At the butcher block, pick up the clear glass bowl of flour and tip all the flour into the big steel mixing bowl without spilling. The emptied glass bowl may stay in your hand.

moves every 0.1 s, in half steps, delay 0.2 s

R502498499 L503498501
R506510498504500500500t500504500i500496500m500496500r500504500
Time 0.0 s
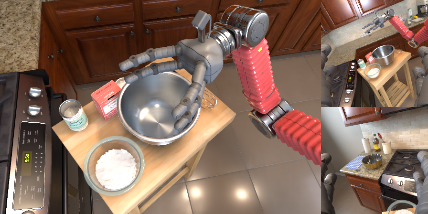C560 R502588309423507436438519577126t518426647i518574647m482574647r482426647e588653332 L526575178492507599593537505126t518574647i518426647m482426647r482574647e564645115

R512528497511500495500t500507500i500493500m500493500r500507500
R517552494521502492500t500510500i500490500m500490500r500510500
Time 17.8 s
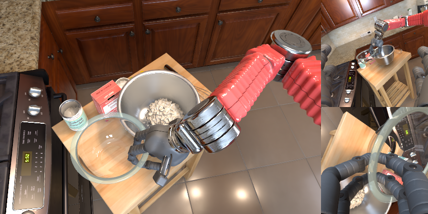C560 R495638298446584506420447528000t519492644i518506645m482506646r482491646e581611352 L525575178492507599593537505126t518574647i518426647m482426647r482574647e564645115

hold
Rm501464475
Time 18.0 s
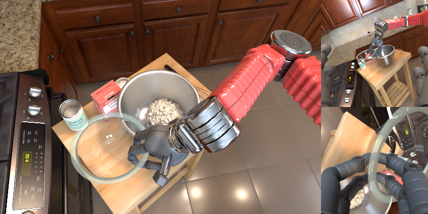C560 R495638298446584506420447528000t519492644i518506645m482506646r482491646e581611352 L525575178492507599593537505126t518574647i518426647m482426647r482574647e564645115

hold
hold
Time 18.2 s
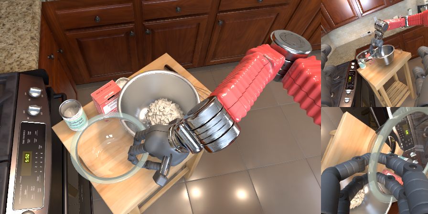C560 R495638298446584506420447528000t519492644i518506645m482506646r482491646e581611352 L525575178492507599593537505126t518574647i518426647m482426647r482574647e564645115

hold
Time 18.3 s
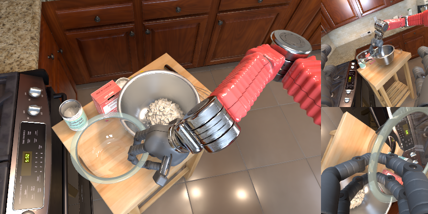C560 R495638298446584506420447528000t519492644i518506645m482506646r482491646e581611352 L525575178492507599593537505126t518574647i518426647m482426647r482574647e564645115

hold
hold
hold
hold
hold
hold
hold
hold
hold
hold
hold
hold
Rm501464474
hold
hold
hold
hold
hold
hold
hold
hold
hold
hold
Rt499522487m501463473
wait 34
Rt500521488i500461470m500462472
hold
hold
hold
hold
hold
hold
hold
hold
hold
hold
hold
hold
hold
hold
hold
hold
hold
hold
hold
hold
hold
hold
hold
hold
hold
Rm500462471
hold
hold
hold
hold
hold
hold
hold
hold
hold
hold
hold
hold
hold
hold
hold
hold
hold
hold
hold
hold
hold
Ri500461471m500462470
hold
hold
hold
hold
hold
hold
hold
hold
hold
hold
hold
hold
hold
hold
hold
hold
hold
hold
hold
hold
Rt500520489i500461470m500461469
done
